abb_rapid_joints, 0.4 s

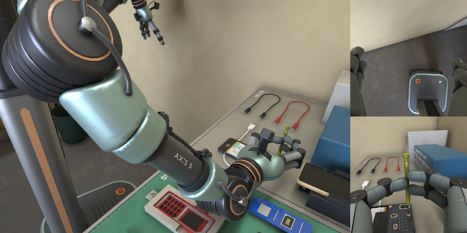R joints -34 43 69 17 54 115, 371 -509 80, 98 18 -2, 18 -98 2, 0, tips 0 -10 130, 12 6 131, -12 6 131. L joints -4 2 129 1 -103 91, 440 241 161, 37 0 -93, 0 -100 0, 126, tips 0 75 145, 12 -74 147, -12 -74 147. Torso joints 794. Base. Camera -73 -733 398, 47 72 -51, 84 -54 0
T_ROB_R: MoveAbsJ [-34.1,42.5,69.1,16.6,53.9,114.6], vmax, fine, tool0;
T_ROB_R: g_MoveTo 0.0;
T_ROB_R: Set_thumb [0.0,-10.1,130.2];
T_ROB_R: Set_index [11.5,6.3,131.0];
T_ROB_R: Set_middle [-11.5,6.3,131.1];
T_ROB_L: MoveAbsJ [-4.2,1.6,129.3,1.3,-103.2,91.0], vmax, fine, tool0;
T_ROB_L: g_MoveTo 126.1;
T_ROB_L: Set_thumb [0.0,75.1,145.4];
T_ROB_L: Set_index [11.5,-74.1,146.5];
T_ROB_L: Set_middle [-11.5,-74.1,146.5];
Set_torso [793.8];
Set_base [0.0,0.0,0.0];

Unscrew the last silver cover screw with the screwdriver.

T_ROB_R: MoveAbsJ [-38.8,41.4,78.7,33.4,46.5,99.1], vmax, fine, tool0;
T_ROB_R: Set_thumb [0.0,5.9,122.3];
T_ROB_R: Set_index [11.5,-11.8,114.9];
T_ROB_R: Set_middle [-11.5,-13.6,112.1];
T_ROB_L: MoveAbsJ [-4.2,1.7,129.3,1.4,-103.3,91.1], vmax, fine, tool0;
